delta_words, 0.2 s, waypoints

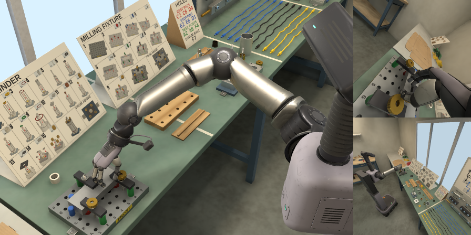R -197 880 770, 0 100 0, -76 0 -65, 25, tips 21 26 102, 20 64 105, 5 64 105, -8 34 55. Base. Camera 1819, 0 65 76, 100 1 0

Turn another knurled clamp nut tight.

R right 11 down 3 away 14 tipaway 0 open 8t488491502i500500500m500500500r500500500 B500500500
